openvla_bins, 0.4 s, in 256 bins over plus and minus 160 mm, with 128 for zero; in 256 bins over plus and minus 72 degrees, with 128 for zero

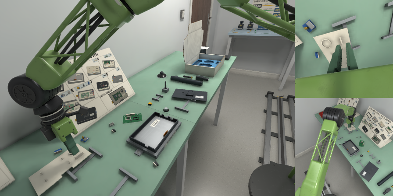R -243 184 502, 21 88 43, 76 13 -64, 14. Base. Camera 1246, -8 -85 -52

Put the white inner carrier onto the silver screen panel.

130 129 131 127 128 128 35 128 128 128
